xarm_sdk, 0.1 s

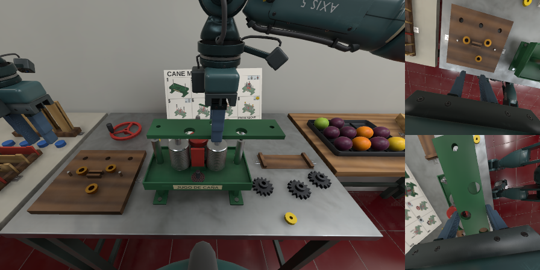R 385 -27 248, 0 0 -100, -100 1 0, 59. L 391 364 212, -1 0 -100, -1 -100 0, 32. Base. Head 0 38. Camera 116 0 433, 79 0 -61, 0 -100 0
right.set_servo_cartesian([384.7, -26.7, 248.3, -179.9, 0.1, -90.3])
right.set_gripper_position(454)
left.set_servo_cartesian([391.1, 363.6, 211.5, 179.8, 0.3, -0.4])
left.set_gripper_position(244)
base.move(0.0, 0.0, 0.0)
head.move(0.1, 37.8)

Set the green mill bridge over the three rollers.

right.set_servo_cartesian([392.7, -21.7, 249.3, -179.9, 0.1, -90.4])
right.set_gripper_position(377)
left.set_servo_cartesian([390.9, 363.7, 211.6, 179.8, 0.3, -0.4])
head.move(0.0, 37.8)
